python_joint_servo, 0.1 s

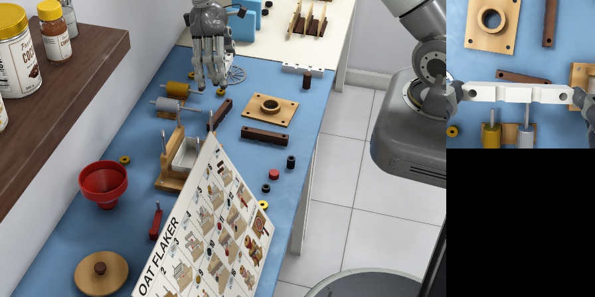R joints 18 48 5 82 -28 78 -129, 603 -155 174, -28 3 -96, -10 99 6, 122, tips 0 -76 176, 30 94 176, 0 69 178, -30 95 176. Torso joints 907. Base. Camera 89 1090 1098, 28 -68 -67, -93 -38 -1
arm.servo_j([0.309, 0.839, 0.080, 1.431, -0.495, 1.363, -2.252])
arm.gripper.move(0.122)
arm.move_thumb(0.000, -0.076, 0.176)
arm.move_index(0.030, 0.094, 0.176)
arm.move_middle(0.000, 0.069, 0.178)
arm.move_ring(-0.030, 0.095, 0.176)
torso.move(0.907)
base.move(0.000, 0.000, 0.000)

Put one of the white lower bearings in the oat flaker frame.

arm.servo_j([0.238, 0.811, 0.086, 1.433, -0.484, 1.402, -2.204])
arm.gripper.move(0.106)
arm.move_thumb(0.000, -0.052, 0.178)
arm.move_middle(0.000, 0.035, 0.177)
